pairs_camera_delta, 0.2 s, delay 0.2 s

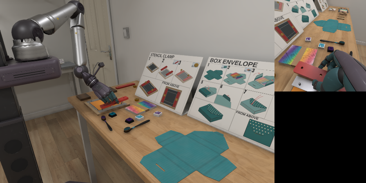R -120 50 1013, 50 66 55, 55 25 -80, 19, tips 16 23 124, 15 70 125, 7 45 63, -10 43 56, -22 42 51. Base. Camera 419, -8 -94 -32

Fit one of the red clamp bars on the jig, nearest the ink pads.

position x=-2 y=+2 z=+1 rotation rx=+1.3 ry=-1.4 rz=-0.8 grip=-14 thumb thumb_x=+0 thumb_y=+5 thumb_z=-1 index index_x=+0 index_y=-6 index_z=-1 middle middle_x=+0 middle_y=-1 middle_z=+2 ring ring_x=+0 ring_y=+0 ring_z=+0 little little_x=+1 little_y=+0 little_z=+1 | base forward=+0 left=+0 turn_left=+0.0
